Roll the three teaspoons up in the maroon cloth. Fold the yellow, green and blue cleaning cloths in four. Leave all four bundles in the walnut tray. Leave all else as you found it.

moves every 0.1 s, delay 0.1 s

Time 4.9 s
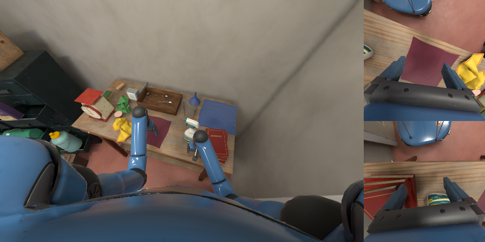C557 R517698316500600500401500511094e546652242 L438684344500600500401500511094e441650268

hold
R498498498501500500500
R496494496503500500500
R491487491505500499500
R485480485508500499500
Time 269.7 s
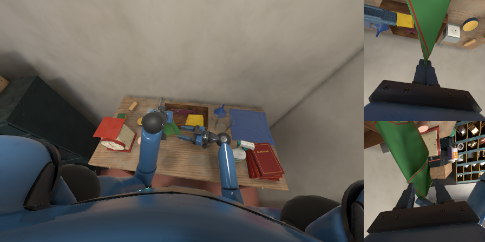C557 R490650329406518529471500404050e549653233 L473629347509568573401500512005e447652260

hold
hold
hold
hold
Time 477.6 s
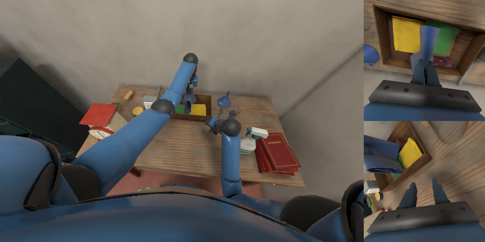C557 R534652343486581557582542461041e548652245 L505645401501600505401501512010e474597325

hold
hold
hold
hold
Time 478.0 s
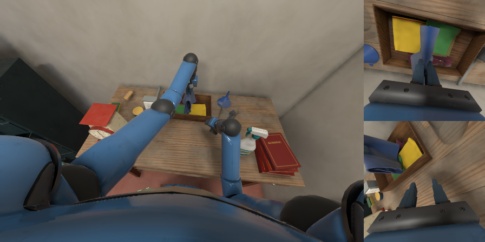C557 R534652343486581557582542461041e548652245 L505645401501600505401501512010e474597325

hold
hold
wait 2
L499501500
L498503500
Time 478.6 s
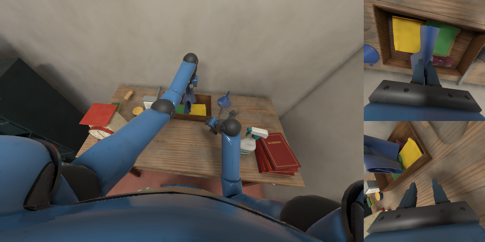C557 R534652343486581557582542461041e548652245 L505645401501600505401501512010e474597325

L495506500
L493508501500500501497
L491508501
L490506501
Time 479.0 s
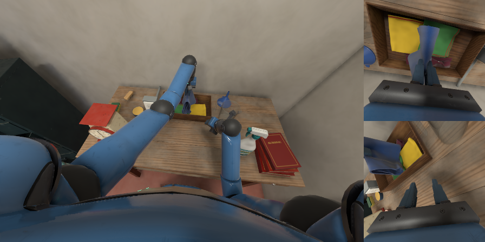C557 R534652343486581557582542461041e548652245 L502648401500600505401500512010e473598325

L490506501500500499497
L489506501500500500497
L489506501500500500497
L490505501500500500497
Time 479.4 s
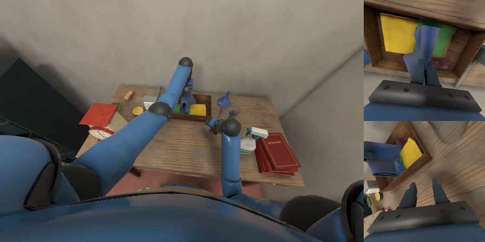C557 R534652343486581557582542461041e548652245 L497651402500600505401500512010e470601324

L490505501500500500497
L489506501500500501500
L489507501
L490506501
